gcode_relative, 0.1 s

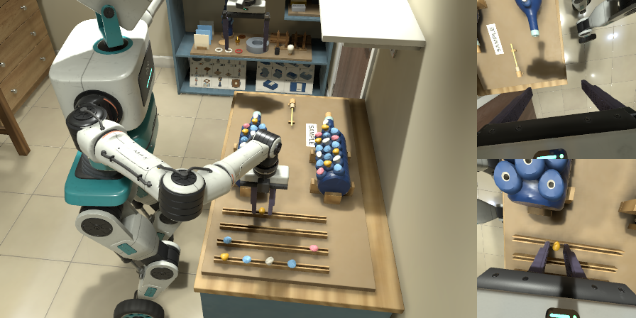R 465 -221 55, 0 0 -100, 99 -12 0, 36. L 431 383 253, 0 0 -100, -99 12 0, 128. Base. Camera 385 -976 988, 1 72 -69, 100 -1 0

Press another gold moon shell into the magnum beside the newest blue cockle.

T1 G91 G1 X0.0 Y0.0 Z0.0 A0.0 B0.0 C0.0 S0.0
